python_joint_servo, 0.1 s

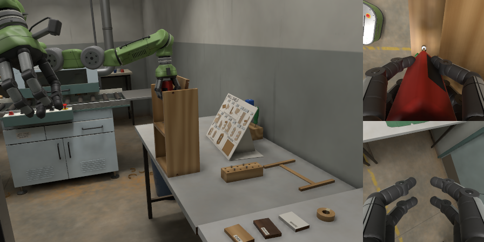R joints 35 26 76 31 46 -129 96, 578 -546 523, 41 -29 -87, 2 -95 33, 21, tips 19 -19 147, 18 19 147, -18 19 147, -18 -18 147. L joints 10 56 22 29 55 -133 -116, 702 279 360, 5 -8 -99, 92 38 2, 22, tips 20 17 144, 18 -20 145, -18 -16 144, -18 15 144. Torso joints 818. Base. Camera 872 -1066 640, -8 96 -28, 100 7 -4
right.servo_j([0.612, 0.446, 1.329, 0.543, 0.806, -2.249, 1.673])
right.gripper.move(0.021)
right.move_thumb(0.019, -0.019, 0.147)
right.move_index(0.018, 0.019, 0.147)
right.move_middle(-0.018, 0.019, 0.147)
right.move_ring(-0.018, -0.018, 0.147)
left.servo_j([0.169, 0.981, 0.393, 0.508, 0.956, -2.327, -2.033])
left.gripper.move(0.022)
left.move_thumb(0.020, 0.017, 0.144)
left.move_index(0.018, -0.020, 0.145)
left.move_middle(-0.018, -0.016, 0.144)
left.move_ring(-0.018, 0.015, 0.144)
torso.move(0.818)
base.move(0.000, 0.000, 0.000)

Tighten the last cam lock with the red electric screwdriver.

right.servo_j([0.612, 0.447, 1.328, 0.543, 0.805, -2.249, 1.673])
left.servo_j([0.168, 0.986, 0.384, 0.507, 0.950, -2.320, -2.038])
left.gripper.move(0.007)
left.move_thumb(0.018, -0.015, 0.125)
left.move_index(0.018, 0.029, 0.108)
left.move_middle(-0.018, 0.028, 0.113)
left.move_ring(-0.017, -0.028, 0.113)
